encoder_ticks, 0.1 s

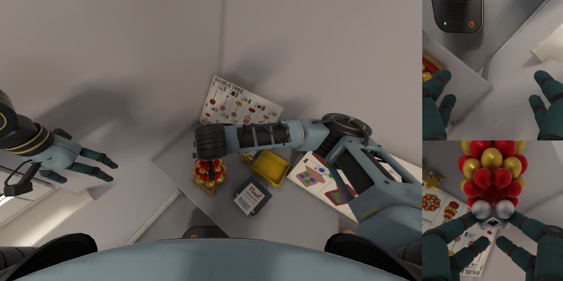R joints 75 20 -86 123 49 -99 3, 398 10 262, 47 3 -88, -8 100 -1, 31, tips 19 -23 130, 19 24 131, -19 12 128, -19 -12 128. L joints 88 104 -71 144 105 -99 -47, 275 331 345, -1 -1 -100, -3 100 -1, 103, tips 19 60 131, 19 -60 131, -19 -59 131, -19 59 131. Torso joints 771. Base. Head 0 54. Camera 125 2 701, 58 0 -81, 0 -100 0
2896,2271,1065,3445,2602,919,2084,31,19,-23,130,19,24,131,-19,12,128,-19,-12,128,3053,3227,1235,3686,3237,918,1517,103,19,60,131,19,-60,131,-19,-59,131,-19,59,131,771,0,0,2048,2048,2666

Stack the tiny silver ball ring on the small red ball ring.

2887,2274,1052,3442,2587,931,2085,17,19,-22,130,19,21,131,-19,22,130,-19,-22,130,3053,3227,1235,3685,3237,918,1517,104,19,60,131,19,-60,131,-19,-59,131,-19,59,131,771,0,0,2048,2047,2666
